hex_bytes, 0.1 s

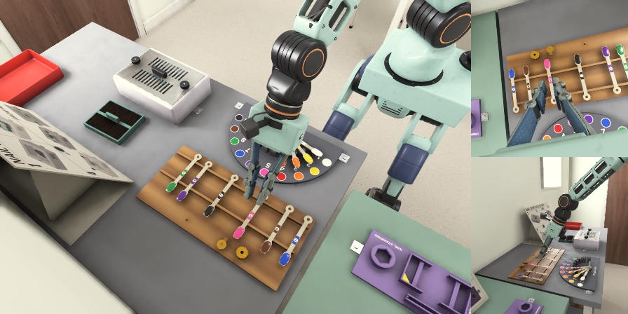R 27 578 315, -23 89 -39, -85 0 52, 16. Base. Camera 667, -2 82 57, 100 3 0

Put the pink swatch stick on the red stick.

7F57F98517FD80F818E25800800800
